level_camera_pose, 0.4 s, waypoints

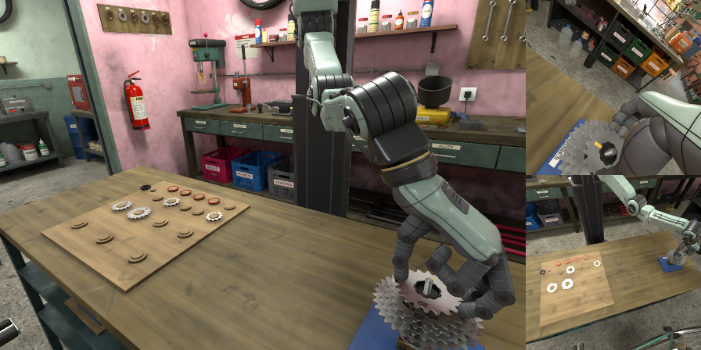R 227 304 316, -12 99 4, 78 11 -62, 65, tips 19 14 149, 30 98 150, 8 98 150, -14 52 67. Base. Camera 450, -2 37 93, 100 5 0
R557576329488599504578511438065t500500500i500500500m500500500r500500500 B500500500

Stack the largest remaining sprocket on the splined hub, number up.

R557576329488599504578511438050t500514499i499494500m500493499
